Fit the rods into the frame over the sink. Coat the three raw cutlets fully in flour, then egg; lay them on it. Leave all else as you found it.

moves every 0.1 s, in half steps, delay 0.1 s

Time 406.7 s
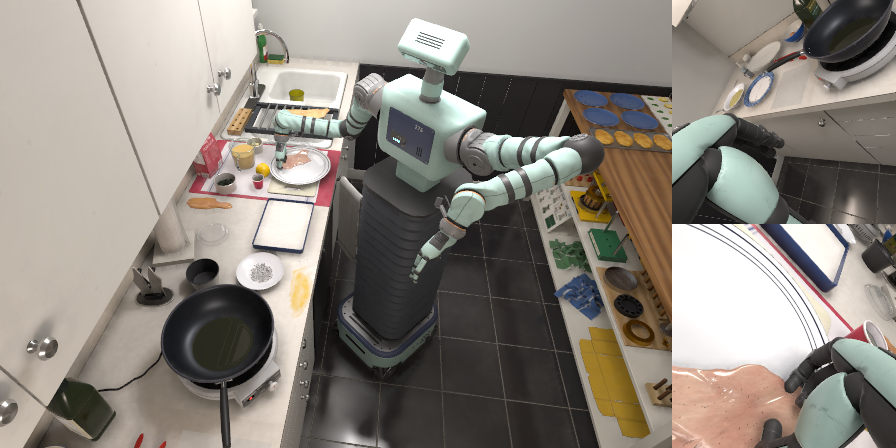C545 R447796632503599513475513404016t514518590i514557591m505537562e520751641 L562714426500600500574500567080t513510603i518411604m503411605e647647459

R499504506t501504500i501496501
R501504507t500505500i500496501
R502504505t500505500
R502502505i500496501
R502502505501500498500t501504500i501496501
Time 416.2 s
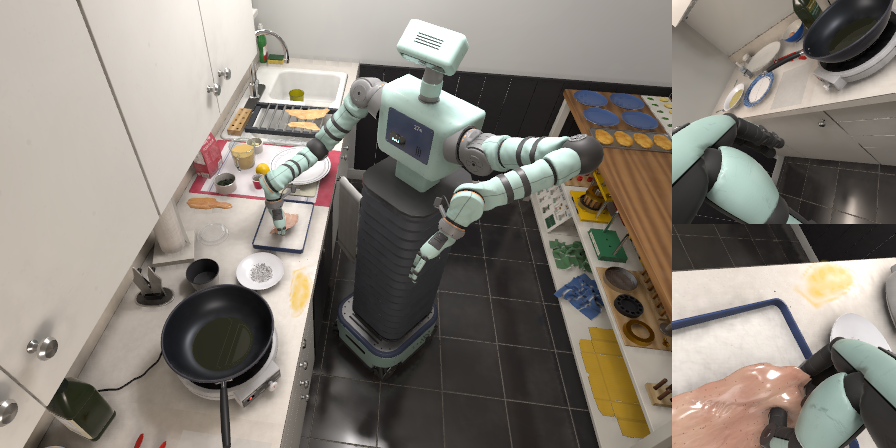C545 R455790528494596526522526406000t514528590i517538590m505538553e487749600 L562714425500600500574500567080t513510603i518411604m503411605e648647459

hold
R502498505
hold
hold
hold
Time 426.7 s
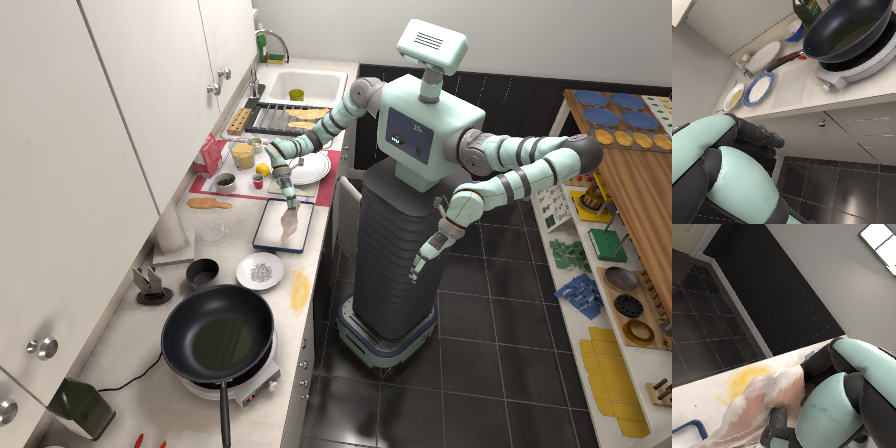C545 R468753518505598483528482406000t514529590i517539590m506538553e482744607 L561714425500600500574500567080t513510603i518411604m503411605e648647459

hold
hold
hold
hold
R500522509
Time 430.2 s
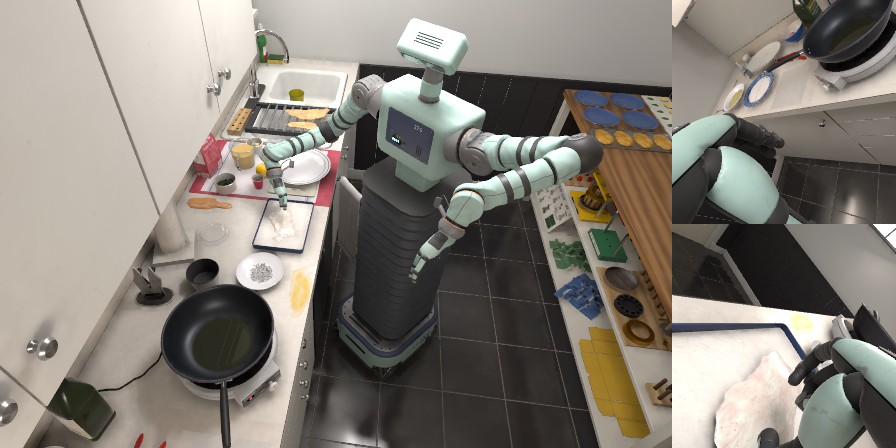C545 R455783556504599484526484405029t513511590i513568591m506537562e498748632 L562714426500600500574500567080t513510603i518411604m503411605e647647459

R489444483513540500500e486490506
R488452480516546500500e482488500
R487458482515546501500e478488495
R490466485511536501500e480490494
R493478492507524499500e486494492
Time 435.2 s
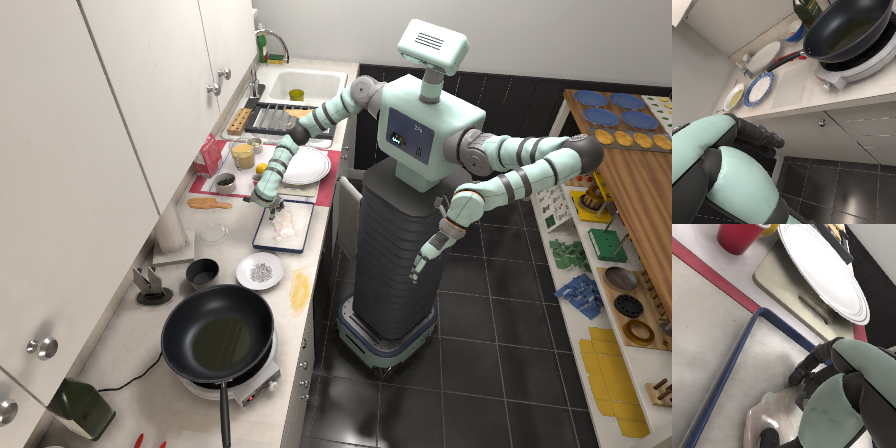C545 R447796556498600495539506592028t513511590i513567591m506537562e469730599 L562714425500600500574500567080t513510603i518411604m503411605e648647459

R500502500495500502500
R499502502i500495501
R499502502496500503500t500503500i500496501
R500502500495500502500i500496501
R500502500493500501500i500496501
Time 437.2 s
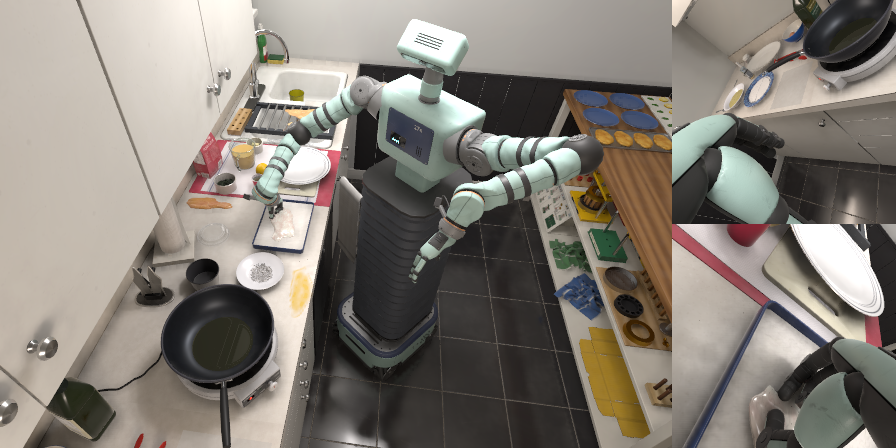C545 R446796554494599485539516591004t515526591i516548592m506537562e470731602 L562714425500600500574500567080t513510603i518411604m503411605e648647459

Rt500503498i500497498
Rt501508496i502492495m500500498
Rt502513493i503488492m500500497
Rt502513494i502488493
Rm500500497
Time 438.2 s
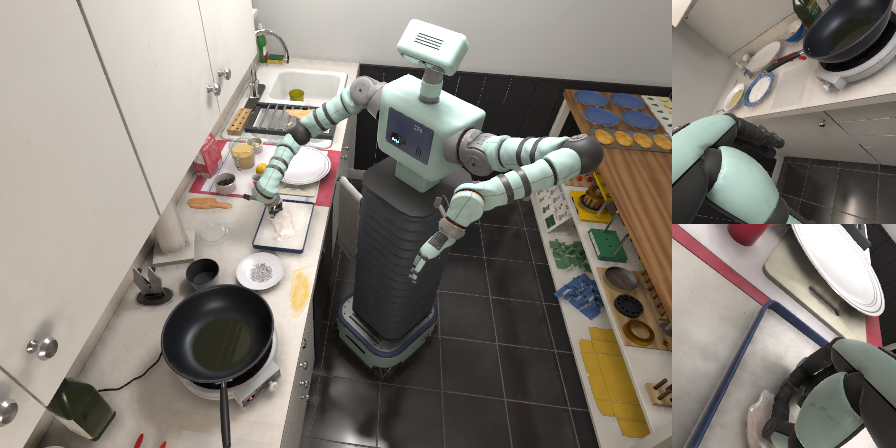C545 R446796554494599485539516591000t515533589i517540590m506537557e470731602 L562714426500600500574500567080t513510603i518411604m503411605e648648459

R501474503t499491502i498514502m500499504
R501468503500502500500t498480501i497525501
R501466503501506498500t498479501m500499504
R503470499501518498500t499485500i498517500m500500504
R503474499501532498500
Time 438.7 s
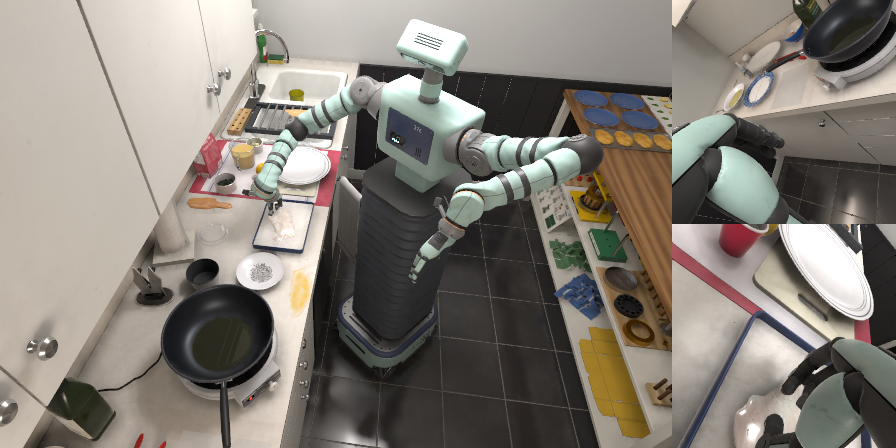C545 R446790554494599486541516590017t513518591i514560592m506536560e467727603 L561714425500600500574500567080t513510603i518411604m503411605e648648459

R503476499501544498500
R503474499502554496500
R504474497500558496500t500499500
R504474497500558496500
R504476500502558496500
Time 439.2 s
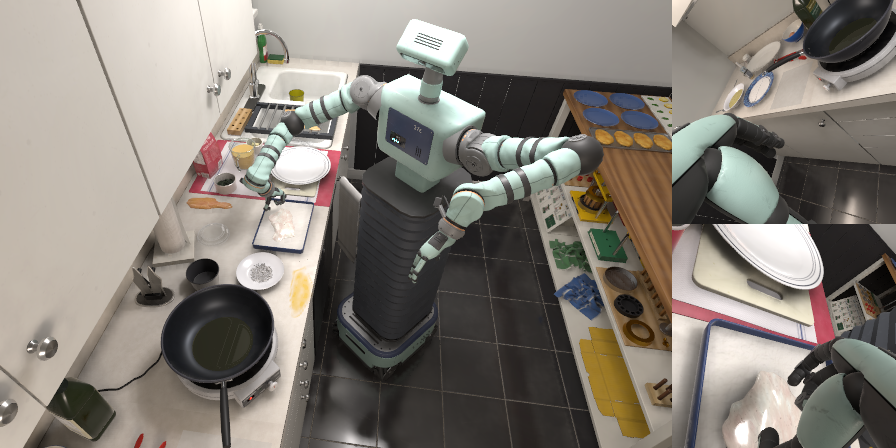C545 R447783553490599490575514564028t513512591i513567591m505536563e464721604 L561714425500600500574500567080t513510603i518411604m503411605e648648459

R504476497502556496500
R504476497500556496500e500494518
R504476497499558497500e502496526
R503474499501558498500e501494528
R503476499502558496500
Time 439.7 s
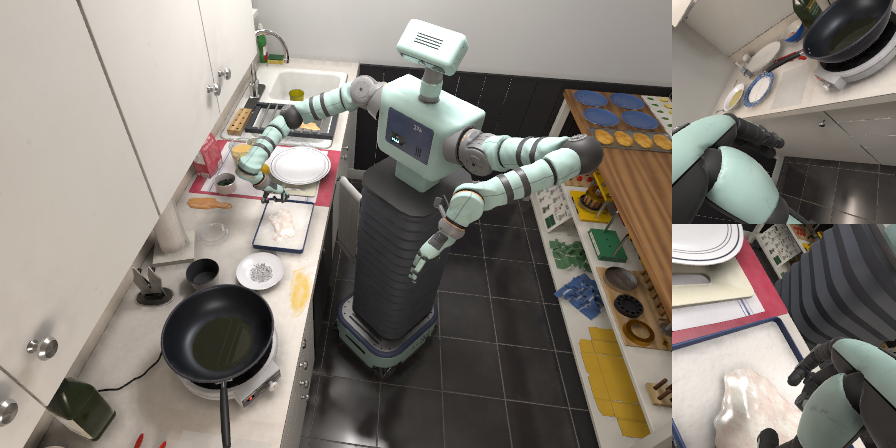C545 R448777552490599497598511514028t513511591i513568591m505536563e463718609 L561714426500600500574500567080t513510603i518411604m503411605e648647459

R504478497500558496500
R504478497499556497500
R504482500497556496500
R504486500497558496500
R503488499496558498500
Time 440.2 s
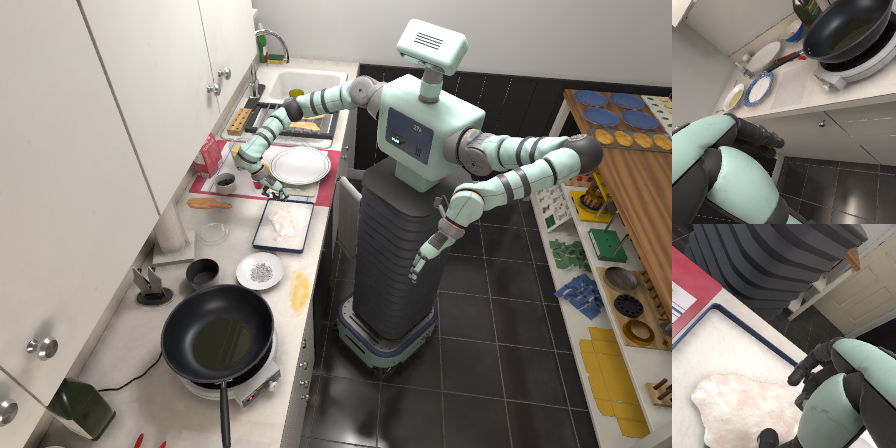C545 R448771551493600503591508460028t513511591i513568591m505536563e464716619 L561714426500600500574500567080t513510603i518411604m503411605e648647459

R503488499496556498500
R504488497496556498500
R504488497496558498500
R504490500496558498500
R504490500496556498500
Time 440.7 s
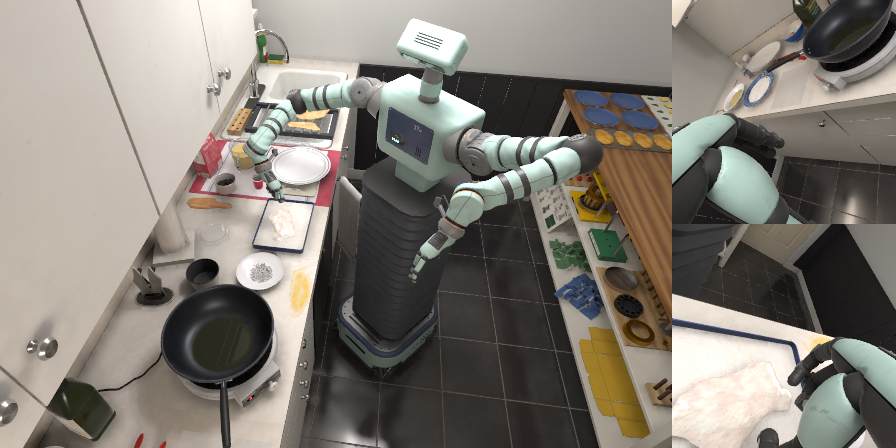C545 R449769550496600504556505417028t513511591i513568591m505536563e468714631 L561714426500600500574500567080t513510603i518411604m503411605e648647459

R503488499496556500500
R504488497496558500500
R505488498496558498500
R505488498496554498500
R504490500496542498500
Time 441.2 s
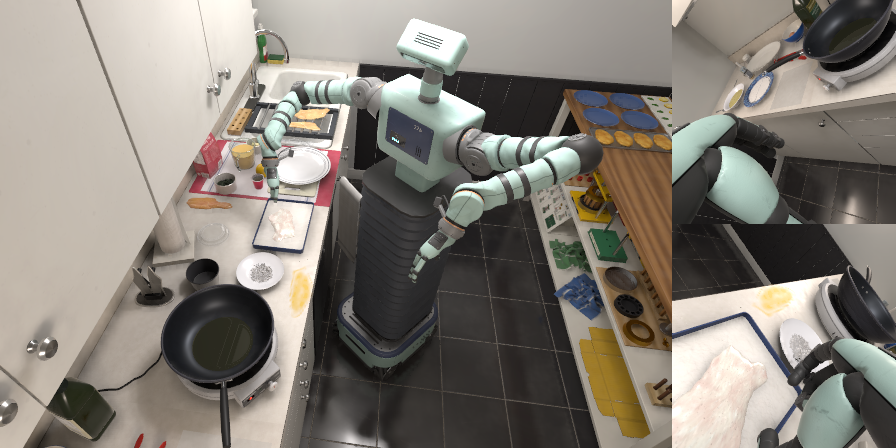C545 R450766550499600502503502400028t513511591i513568591m505536563e471710640 L561714426500600500574500567080t513510603i518411604m503411605e647647459

R503492499496528498500
R502496501498516499500
hold
R502498501500502500500
hold
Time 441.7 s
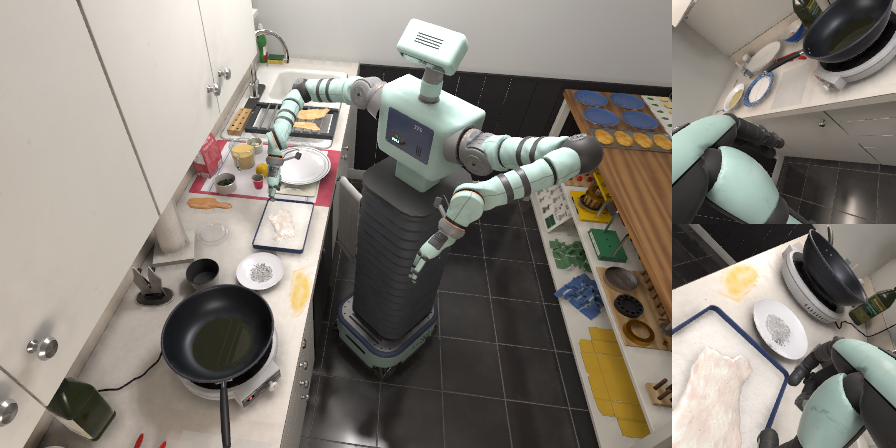C545 R450765549500600500479500402028t513511591i513568591m505536563e472709642 L562714426500600500574500567080t513510603i518411604m503411605e647647459

hold
R511522483502490501500
R524546463504482500500
R527558453504478500500
R529562450504476500500
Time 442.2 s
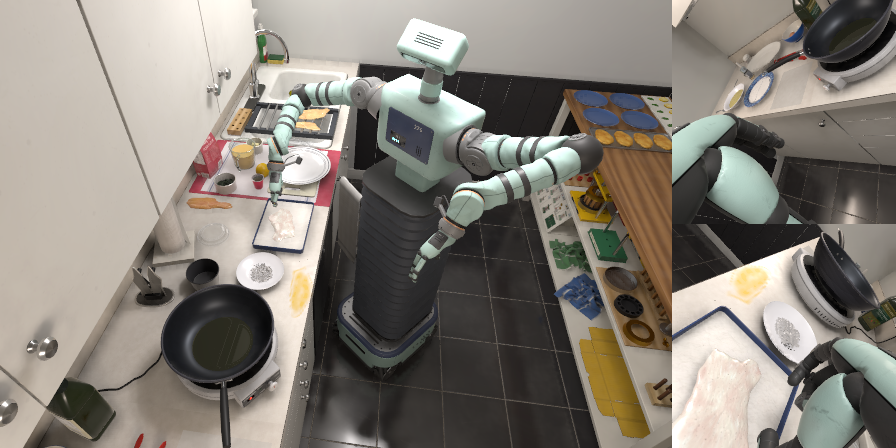C545 R453771546500600502485502401028t513511591i513568591m505536563e472714638 L562714426500600500574500567080t513510603i518411604m503411605e648647459

R531562451504476500500
R532562453504478502500
R526552464504482502500
R519540474502488501500e510534464
R512530486500494500500
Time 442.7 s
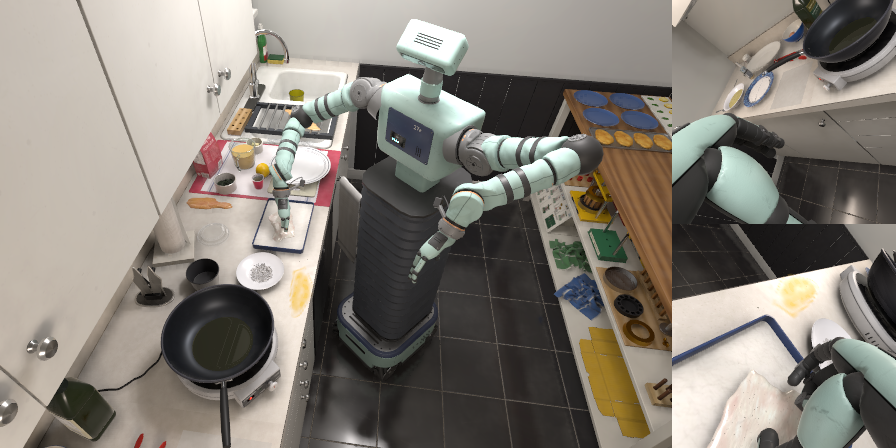C545 R460788532499600506507506400028t513511591i513568591m505536563e472728623 L561714425500600500574500567080t513510603i518411604m503411605e648647459

R505522496500496500500
R502520501
R501518503
R501510503
hold
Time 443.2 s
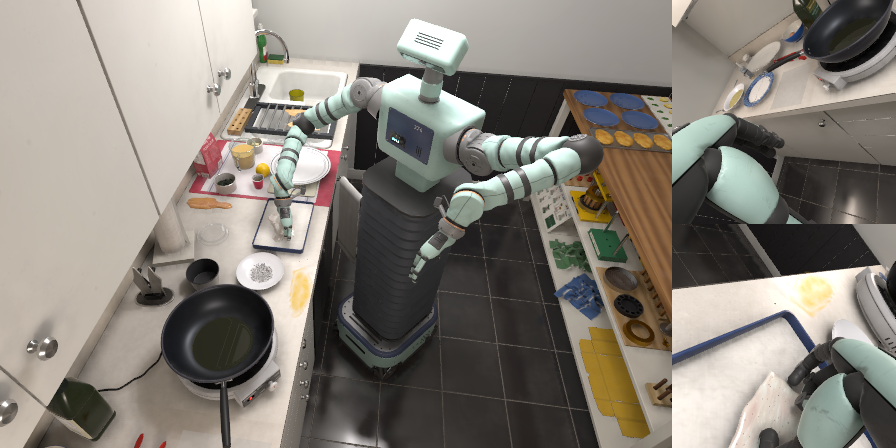C545 R461796530499600506510506401028t513511591i513568591m505536563e474732619 L562714426500600500574500567080t513510603i518411604m503411605e648647459

hold
hold
R500504504502500501500t501502500i500497500
R500504504503500499500t501505500i500495500
R500504504503500499500
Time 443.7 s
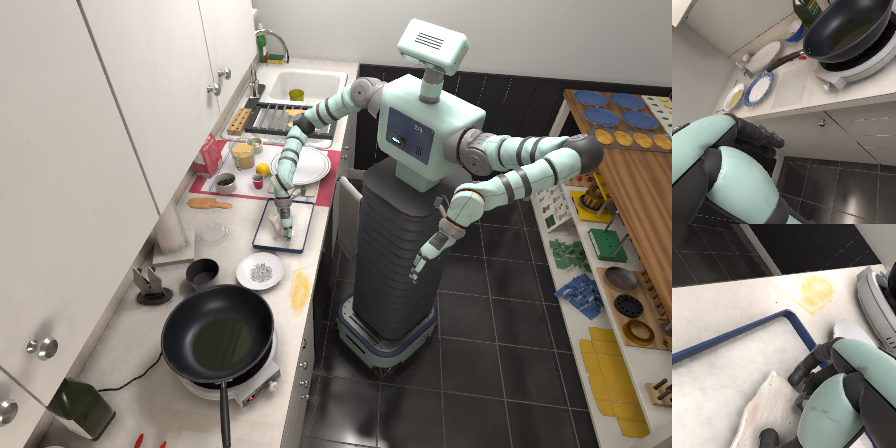C545 R461796530498600507510507401028t513511591i513567591m505536563e473732619 L562714426500600500574500567080t513510603i518411604m503411605e648647459

R499504506504502500500t501505500i501495500
R501504507506502501500i501495500
R501504507506500501500
R500502504506500501500t500498500i500496501
R499502506507500499500i500496501
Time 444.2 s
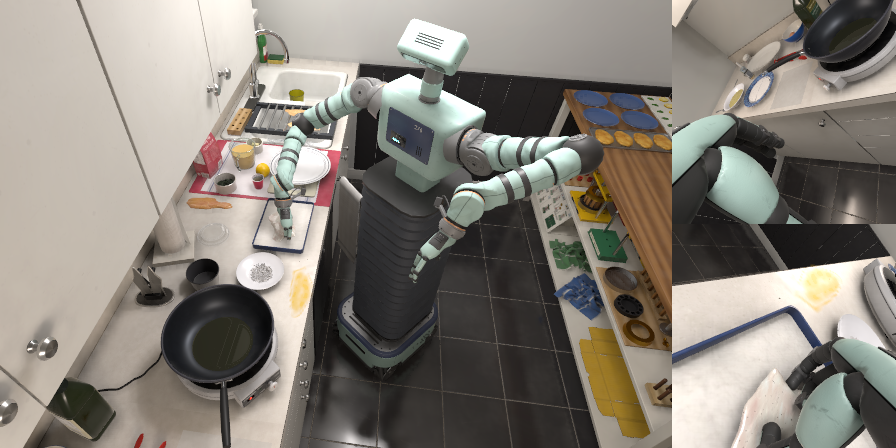C545 R461796531498599512510512401021t513515590i514561591m505536563e473732617 L562714426500600500574500567080t513510603i518411604m503411605e648647459

R501504507i500496501
R500504509504500502500i501496500
Ri501496500
R499504511i501496500
Ri500496501
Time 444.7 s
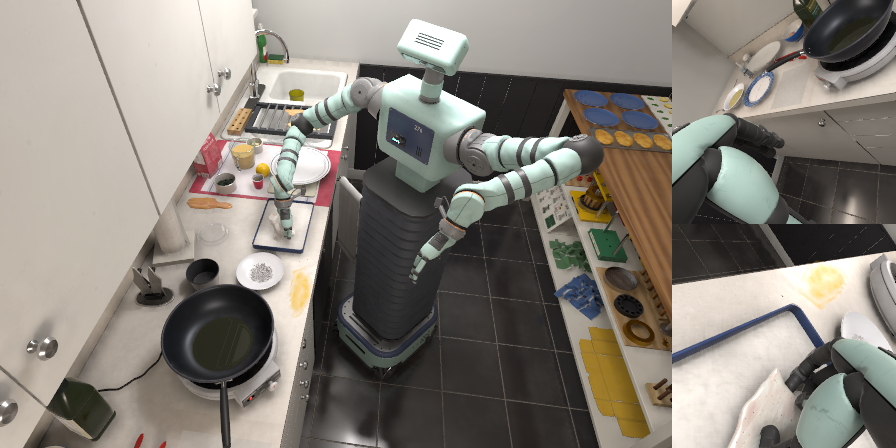C545 R461796531498599515510515402021t513513590i515557591m505536563e472731617 L562714425500600500574500567080t513510603i518411604m503411605e648647459

R500502509i500496501
R500500509i500496501
R500500509i500496500
R500502509i501495500
Ri501495500
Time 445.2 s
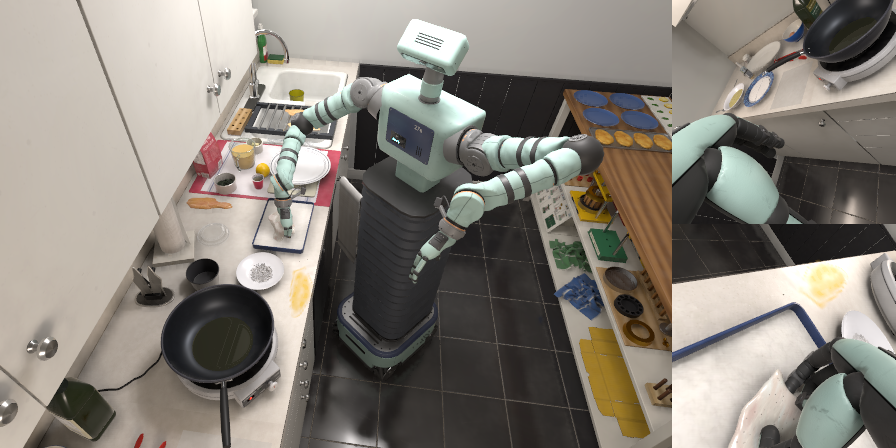C545 R461796532498599516510516402019t513513590i515553592m505536563e472731617 L562714425500600500574500567080t513510603i518411604m503411605e648647459

R501500507
Ri500495500
Ri500495500
Ri500495500
Ri501495500
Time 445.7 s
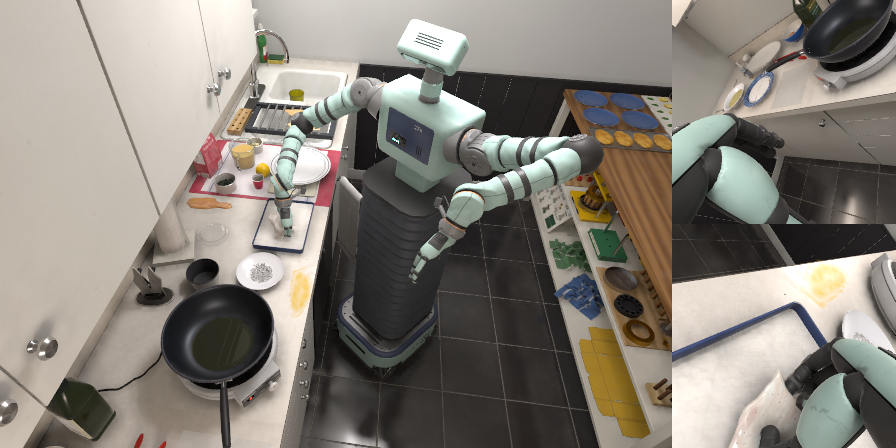C545 R461796533498599516510516402017t513513590i515548592m505536563e472731618 L562714425500600500574500567080t513510603i518411604m503411605e648647459

Ri501495499
Ri501495499
Ri501495498
Ri501495498
Ri500497499
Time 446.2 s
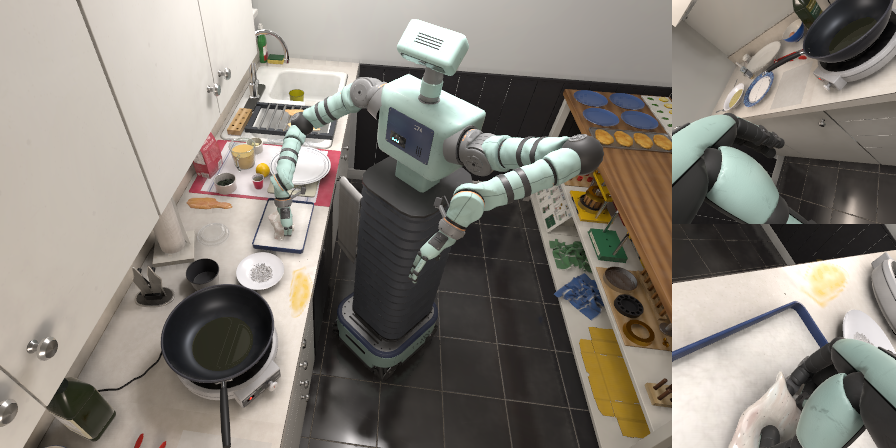C545 R461796533498599516510516402014t513513590i516543592m505536562e472731618 L562714425500600500574500567080t513510603i518411604m503411605e648647459

Rt500505500i500496498m500501499
Rt501510499i501492495m500500497
Rt501513497i502489492
Rt502513497i503489492m500500497
Rt501512496i502491494m500500497
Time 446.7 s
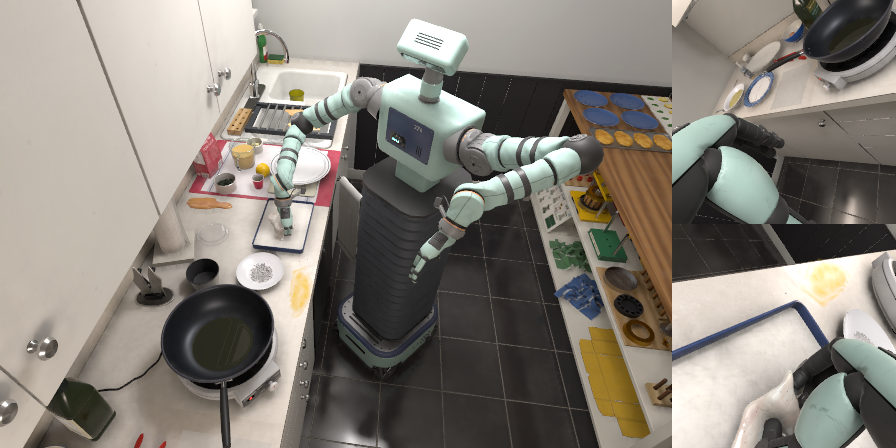C545 R461796533498599516510516402004t514520590i517537589m506536560e472731618 L562714426500600500574500567080t513510603i518411604m503411605e648647459

Rt501511496
Rt501510495m500500497
Rt502510495
Rt502511494m500500498
Rm500500498
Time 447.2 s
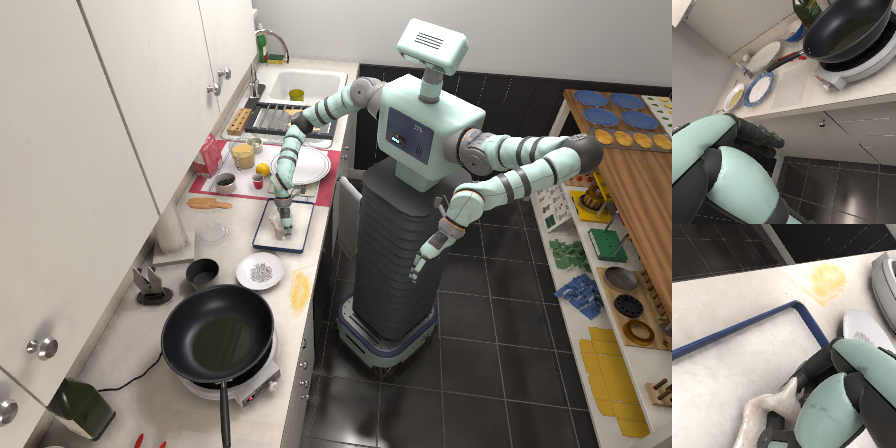C545 R461796533498599516510516402000t514525591i517536588m506537556e472731618 L562714426500600500574500567080t513510603i518411604m503411605e647647459

Rm500500498
hold
R502484501m500501498
R501464503498502499500
R497442505496510498500
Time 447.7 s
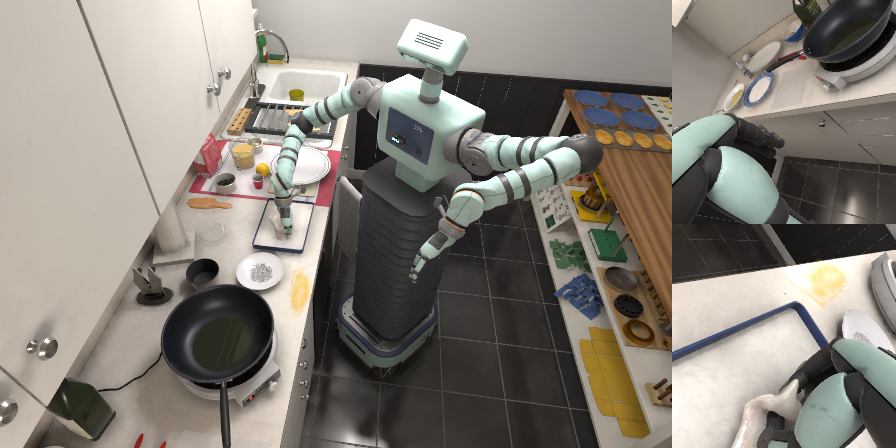C545 R461795533498599516510516402000t514525591i517536589m506537553e472730618 L562714426500600500574500567080t513510603i518411604m503411605e648647459

R497424510494518499500
R498410512493524501500
R497402514491528500500
R497400505491530500500
R502402492492530502500e487468507
